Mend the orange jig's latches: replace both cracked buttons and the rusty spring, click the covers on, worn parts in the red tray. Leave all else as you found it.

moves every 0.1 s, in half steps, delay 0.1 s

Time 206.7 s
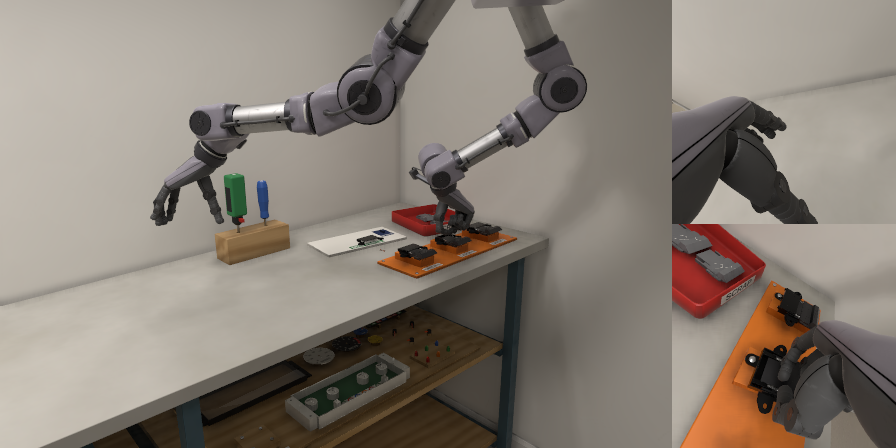C516 R565609589483598496586517549000t515537608i522557610m505544566r488541559l473539554e614515548 L419573522500600500598500481096t515512623i526395624m505394625r484394622l460398603e510508471

R508474505505498477500m500500506r500499505l500499504
R515482510505498477500i500501500l500499503
R515492510504498483500m500500503
R508498505503500492500r500500501l500500501
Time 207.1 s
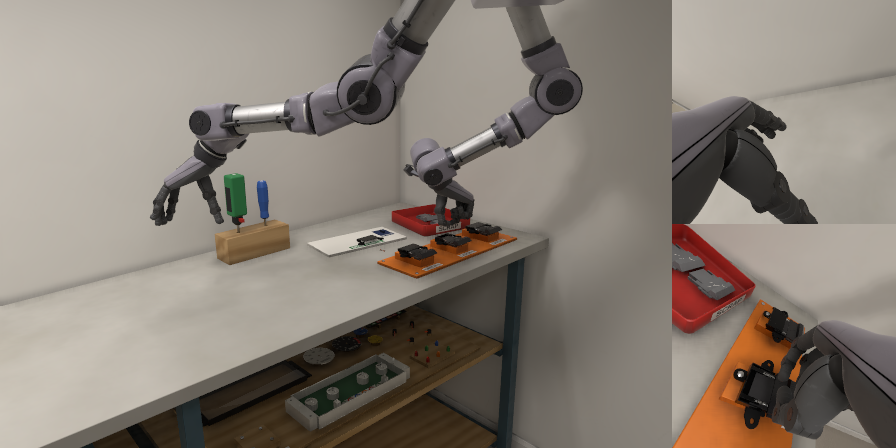C516 R568604591498600499586502551000t515536608i522557610m505543573r489540565l473538559e612516548 L419573522500600500598500481096t515512623i526395624m505394625r484394622l460398603e510508471

hold
hold
R500500500t500499501i500501502
Rt500491508i501511510
Rt499475516i502529517
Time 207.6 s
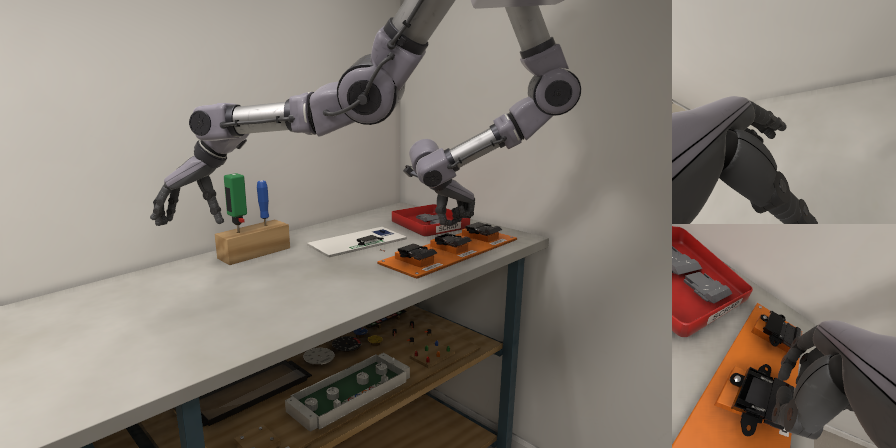C516 R569604592500600500586500550000t515536609i522558611m505544574r489540566l473538559e611517548 L419573522500600500598500481096t515512623i526395624m505394625r484394622l460398603e510508471

Rt500464515i503540513
Rt501464508i503535504
Rt501475500i502520498
Rt501486498
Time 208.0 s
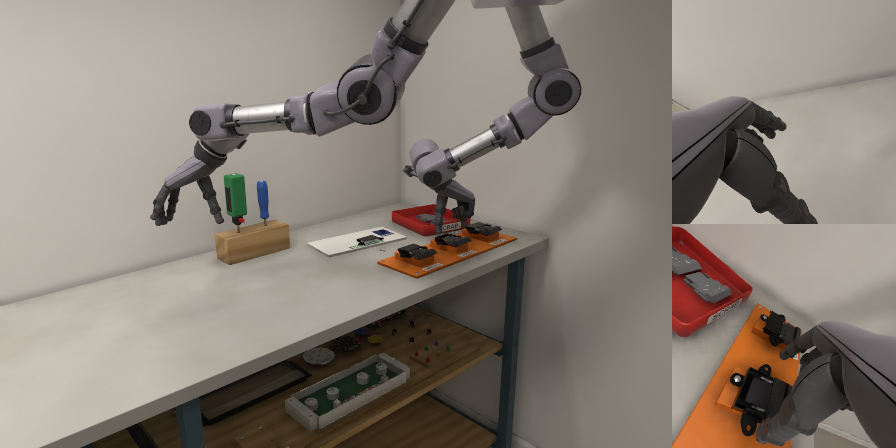C516 R569604592500600500586500550059t515497625i525600626m505544574r489540566l473538559e611516548 L419573522500600500598500481096t515512623i526395624m505394625r484394622l460398603e510508471

hold
Rt500497499
hold
hold
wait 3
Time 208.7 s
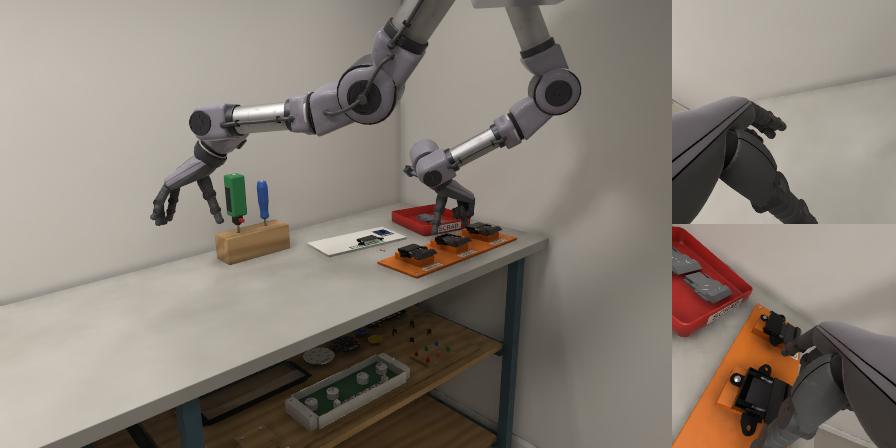C516 R569604592500600500586500550070t515488623i526603625m505544574r489540566l473538559e611516548 L419573522500600500598500481096t515512623i526395624m505394625r484394622l460398603e510508471

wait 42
R481500507t500506501i500499500
R460500517t500510501i500495500
R437500528t499512501i499493500
R422500533t499511500i499493499
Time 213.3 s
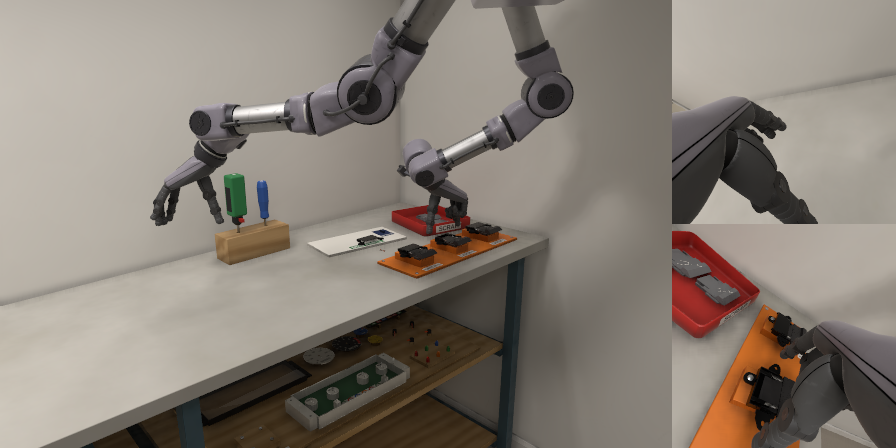C516 R563604594500600500586500550060t515495624i525597627m505544574r489540566l473538559e608518549 L419573522500600500598500481096t515512623i526395624m505394625r484394622l460398603e510508471

R414500537t500511500
R412500536t500511500i499494499
R412500536501500498500t500511500i499493500
R412500536t500511500i499490500
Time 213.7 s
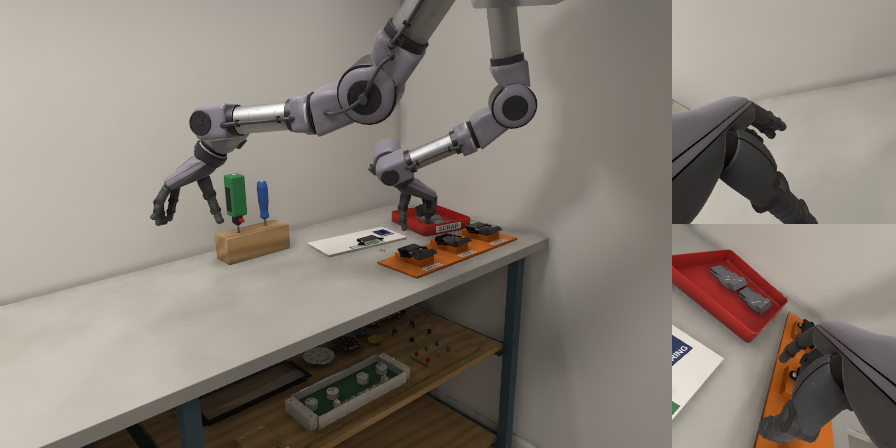C516 R544604602500600500586500550043t515508624i524590626m505544574r489540566l473538559e592523555 L419573522500600500598500481096t515512623i526395624m505394625r484394622l460398603e510508471

R413500539t500504500i499489500
R414500537t500502500i499489500
R414506537t500501500i500495500
R423514531t500501500i500496500
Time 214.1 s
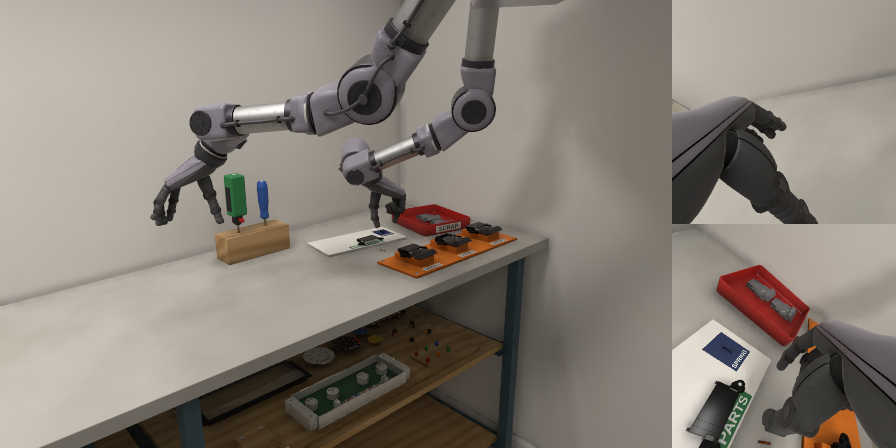C516 R525604610501600500586499550030t515515624i523577626m505544574r489540566l473538559e572525561 L419573522500600500598500481096t515512623i526395624m505394625r484394622l460398603e510508471

R448524521t500502500
R475530510t500501500i500497500
R492522502t500506500i499492499m500500498r500500498l500500498
Rt500502500i500501500m500500501r500499500l500500501
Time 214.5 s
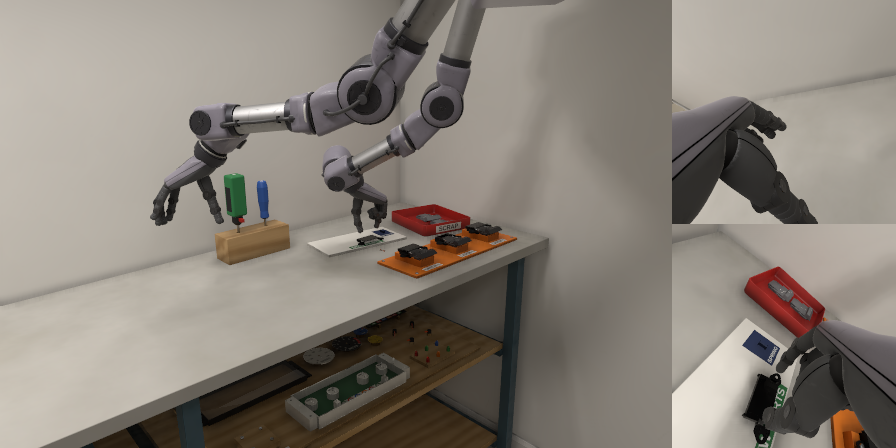C516 R516609614501600500586499550027t515517624i523574626m505544574r489540566l473538559e555523564 L419573522500600500598500481096t515512623i526395624m505394625r484394622l460398603e510508471

Rt500501500i500502500m500500501r500500501l500500501
Rr500500501l500500501
R500504500
R499518502500504500500
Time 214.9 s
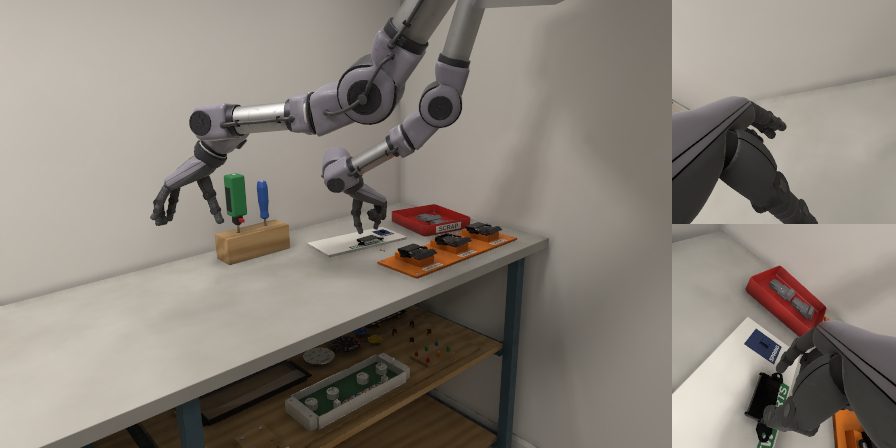C516 R515610614501600500586499550025t515519624i523574626m505544574r489540566l473538560e554523564 L419573522500600500598500481096t515512623i526395624m505394625r484394622l460398603e510508471

R496528502500506500500
R497524501
R500512500500502500500
hold
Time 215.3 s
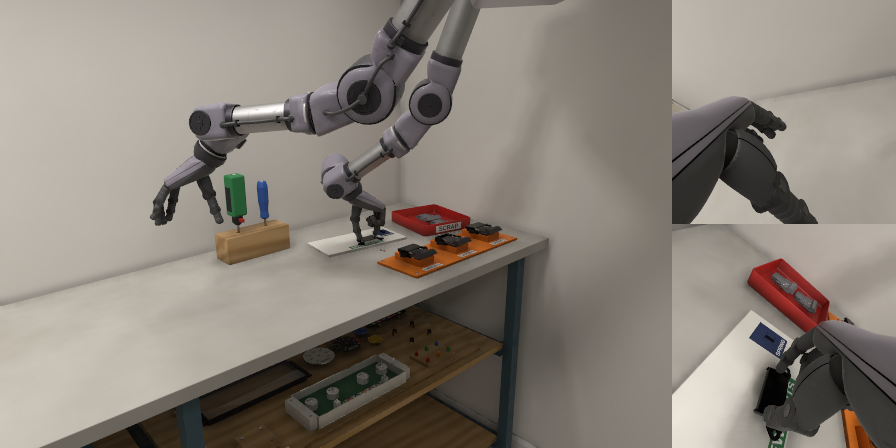C516 R515614614501600500588499548025t515519624i523574626m505544574r489540566l473538559e549521565 L419573522500600500598500481096t515512623i526395624m505394625r484394622l460398603e510508471

hold
Ri500499500
Ri499495500
Rt501503500i500498500
Rt501507499i500494499m500500498r500500499l500500499
Rt501509499i500494499m500500497r500500497l500500497
hold
R501498498m500500497r500500497
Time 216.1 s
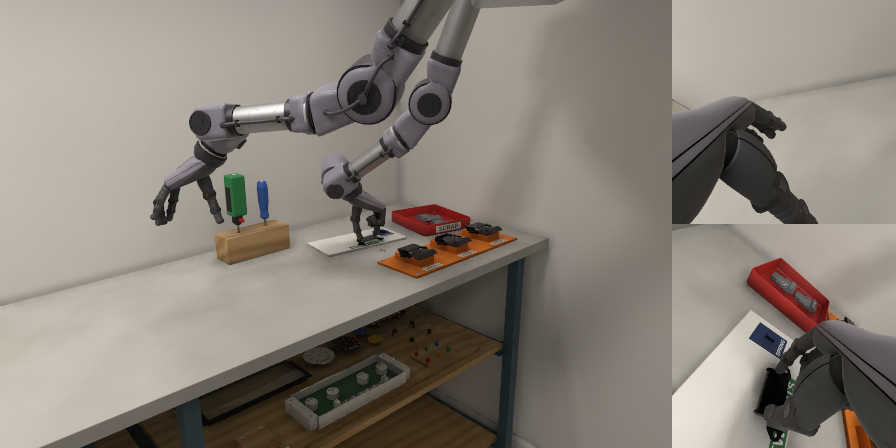C516 R515614614501600500588499547024t515520624i523573626m505544573r489540565l473538558e549521565 L419573522500600500598500481096t515512623i526395624m505394625r484394622l460398603e510508471

R501494498m500500497r500500497l500500498
R500490500t501507499i500494499m500500497
R500480500t501508498i500492498m500500497r500501497l500500498
R500474500
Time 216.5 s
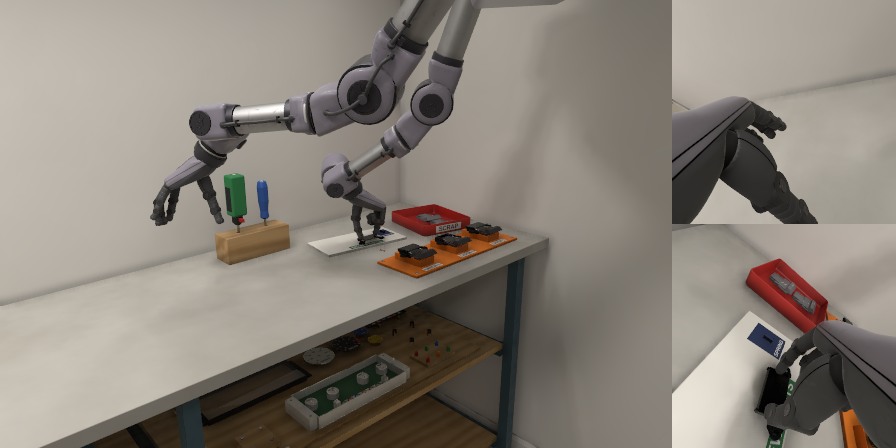C516 R515614614501600500588499547022t515521624i523573626m505544570r489540561l473538556e550521565 L419573522500600500598500481096t515512623i526395624m505394625r484394622l460398603e510508471

R502484501t501510498i499490498m500500497r500501497l500501498
hold
Rm500500497r500501498l500501498
hold
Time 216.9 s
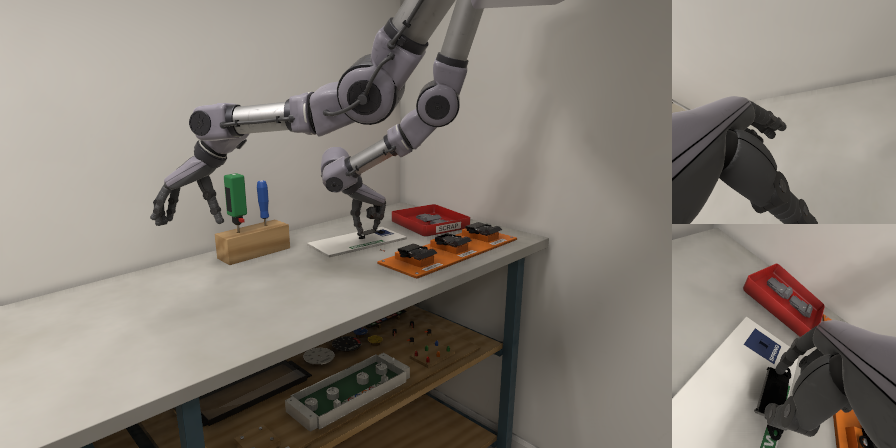C516 R515610614501600500588499547022t515521624i523573625m505544566r488541558l473538553e553522565 L419573522500600500598500481096t515512623i526395624m505394625r484394622l460398603e510508471

R501496498
R507476497m500501498r500501499l500501499
R518458495
R549458484
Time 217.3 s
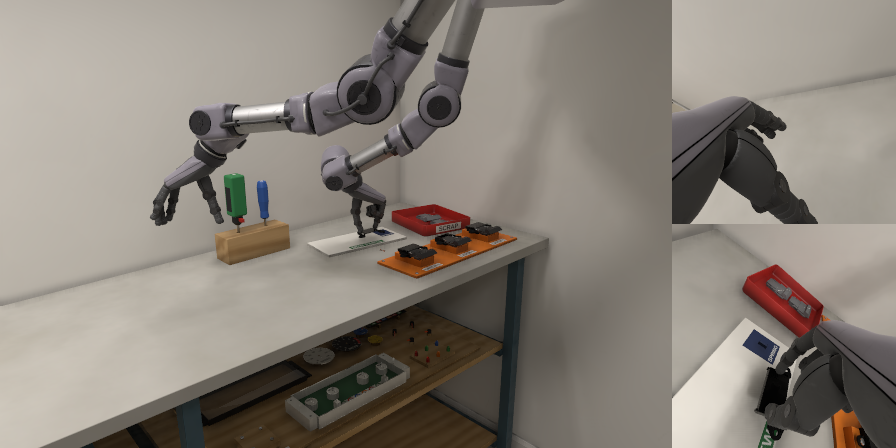C516 R515608614501600500588499548022t515521624i523573626m505544564r488542557l473539552e555523565 L419573522500600500598500481096t515512623i526395624m505394625r484394622l460398603e510508471

R581470471501498498500
R601486463502498497500
R602498461504498498500
R604500460504498498500
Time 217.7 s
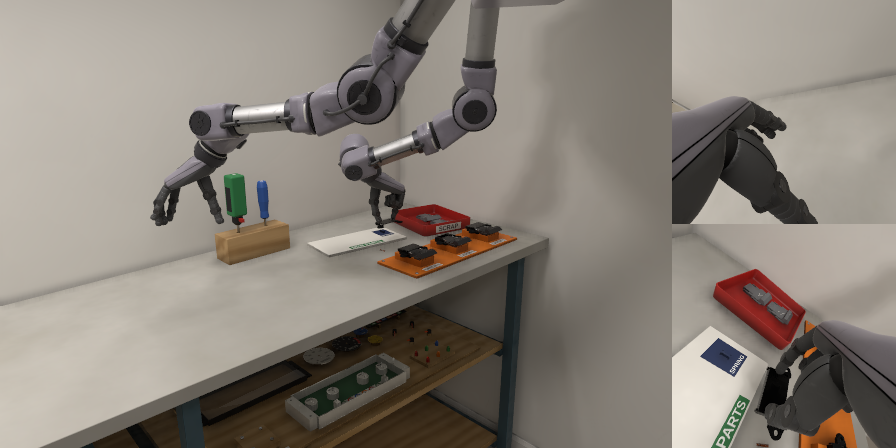C516 R530601609501600501587498548023t515521624i523573626m505545563r488543556l472540552e575525561 L419573522500600500598500481096t515512623i526395624m505394625r484394622l460398603e510508471

R606502462502496497500
R605502463
R597502465503498499500
R579508470
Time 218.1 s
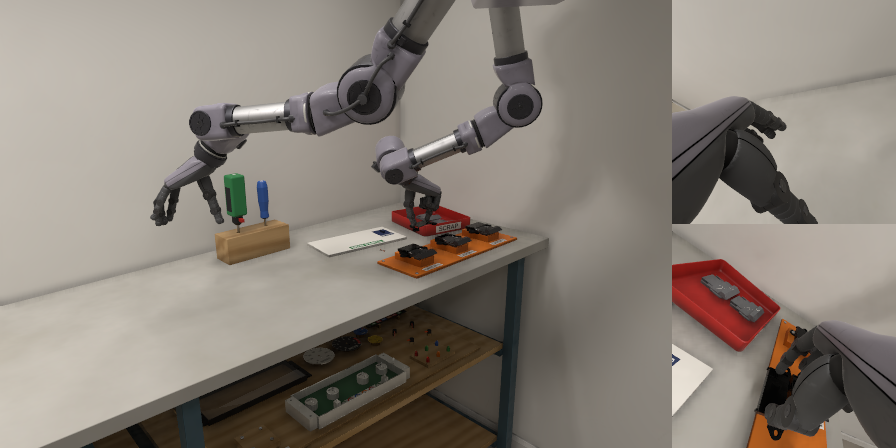C516 R553601601503600504586496550023t515521624i523573626m505545563r488543556l472540552e597522554 L419573522500600500598500481096t515512623i526395624m505394625r484394622l460398603e510508471

R552514479
R523510491
hold
hold
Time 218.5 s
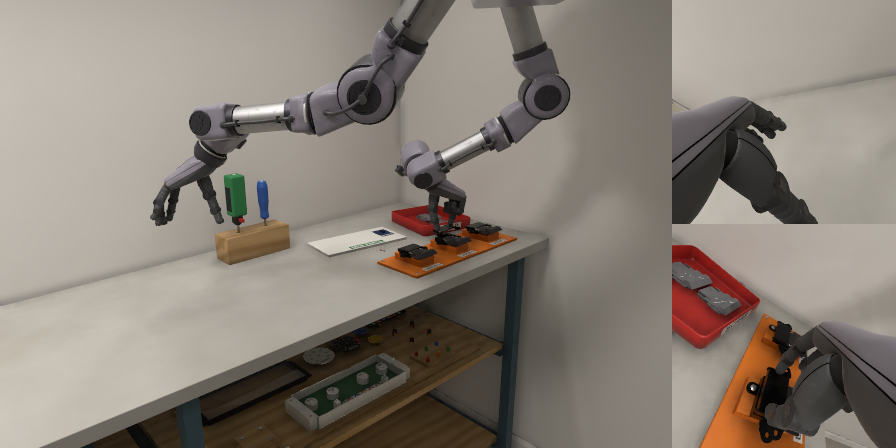C516 R565603596503600505586495551023t515521624i523573626m505545563r488543556l472540552e607519550 L419573522500600500598500481096t515512623i526395624m505394625r484394622l460398603e510508471

hold
R500512500501500498500
R500522500
R498520499
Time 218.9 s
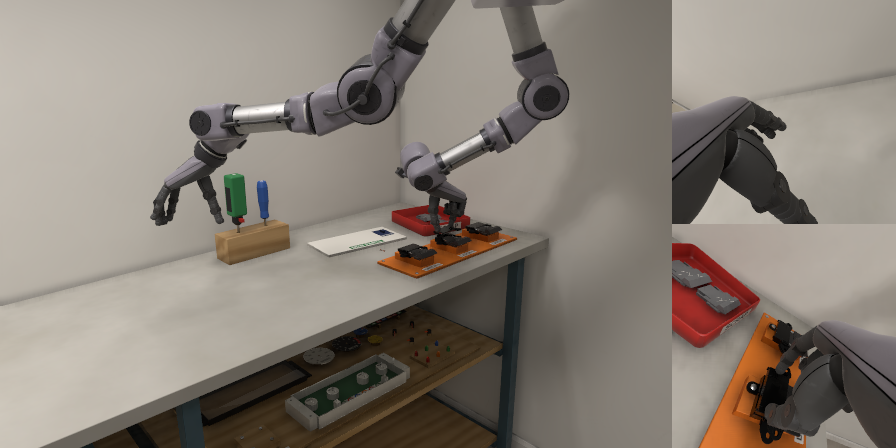C516 R565605596504600505586494551023t515521624i523573626m505545563r488543556l472540552e606519550 L419573522500600500598500481096t515512623i526395624m505394625r484394622l460398603e510508471

R499510502
R502506501
R502502501
R503500502
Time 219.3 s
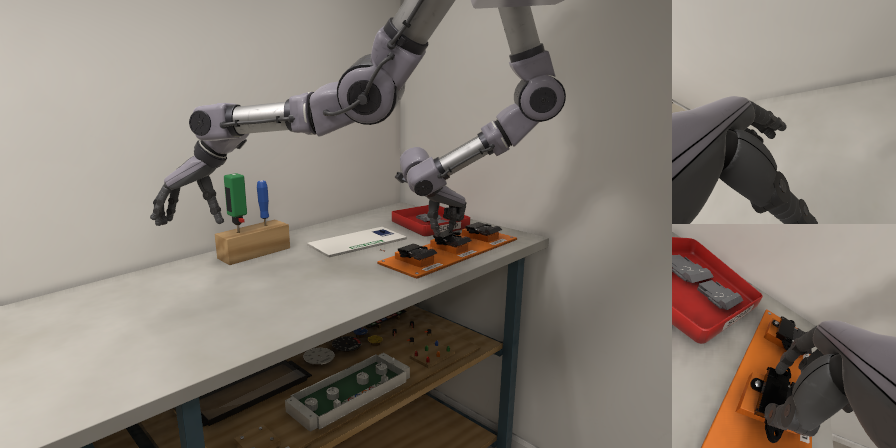C516 R565607596504600505586494551023t515521624i523573626m505545563r488543556l472540552e604520550 L419573522500600500598500481096t515512623i526395624m505394625r484394622l460398603e510508471

R502500504
R502502504496500502500
R503504502495500504500
R503504502498500503500
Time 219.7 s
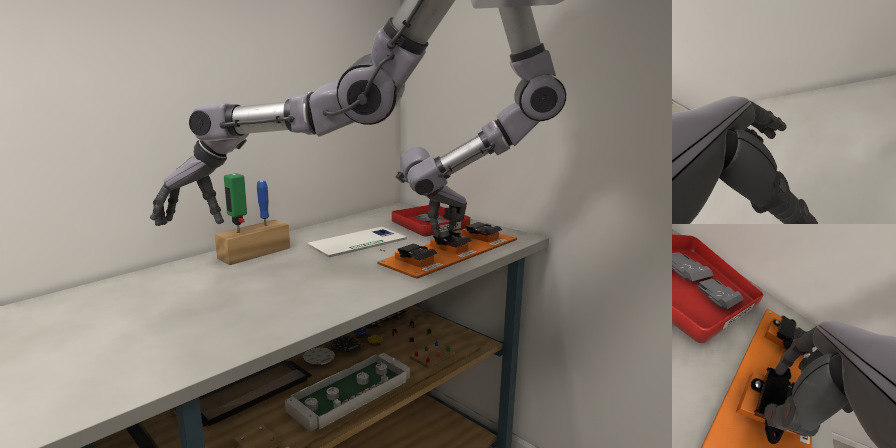C516 R565607596502600503586497551023t514520624i523572626m505545563r488543556l472540552e605519551 L419573522500600500598500481096t515512623i526395624m505394625r484394622l460398603e510508471

R502504501498500503500
R503504502l500501499
R504504500
Rt501501501i501506502m500499512r500497510l501498508
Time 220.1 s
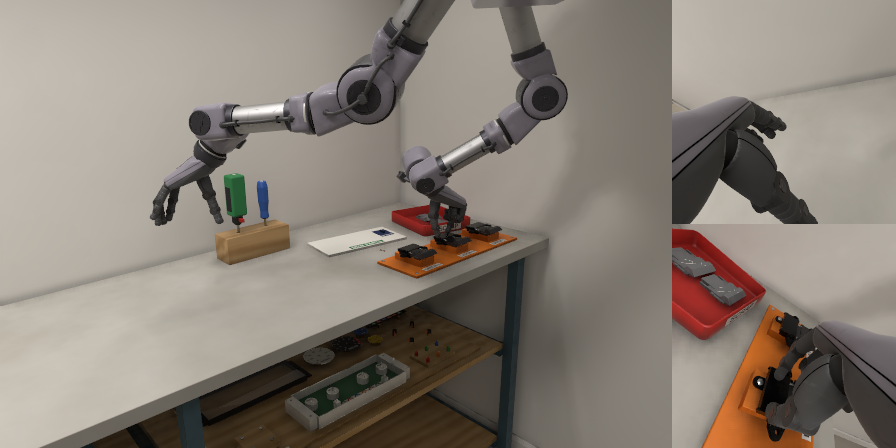C516 R565608596500600502586499551017t514522624i522563624m505545563r488543556l472540551e606519551 L419573522500600500598500481096t515512623i526395624m505394625r484394622l460398603e510508471

Rt501501501i501507502
Ri501509503m500499510r500497507l501497506
Rt501502500i501508502r500500503l500500503
R500500500t501503500l500500501
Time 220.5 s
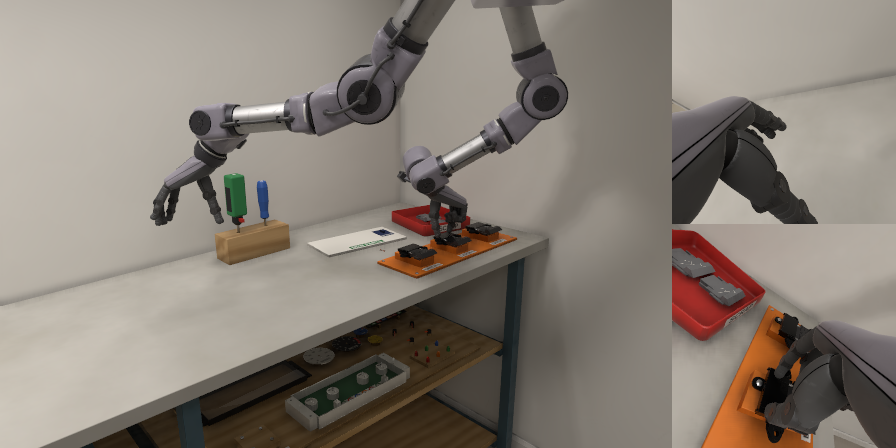C516 R565608596500600502586499551019t514521625i522567625m505543574r489540565l473537559e606519551 L419573522500600500598500481096t515512623i526395624m505394625r484394622l460398603e510508471

Ri500507501
Rt501504499
hold
Ri500501500
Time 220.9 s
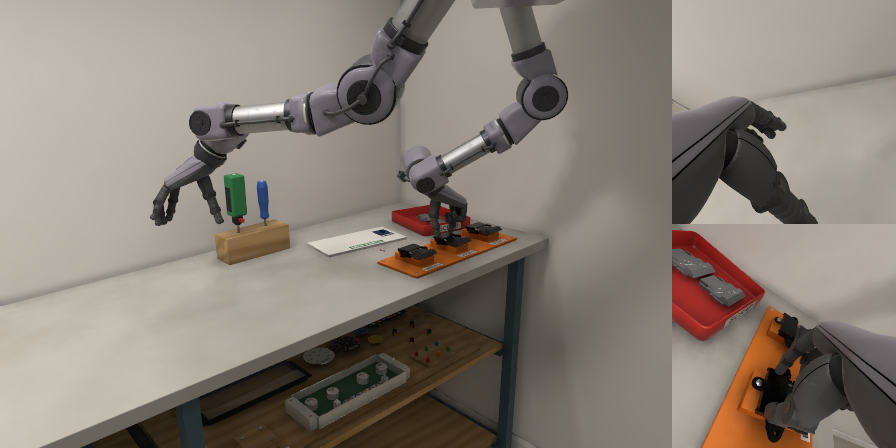C516 R565608596500600502586499551021t515522625i523572626m505543574r489540566l473538560e606519551 L419573522500600500598500481096t515512623i526395624m505394625r484394622l460398603e510508471

Ri500501500
R502498501t501500500i500505500
R502492501t501498500i500506500
R503488499t501497499i500504499
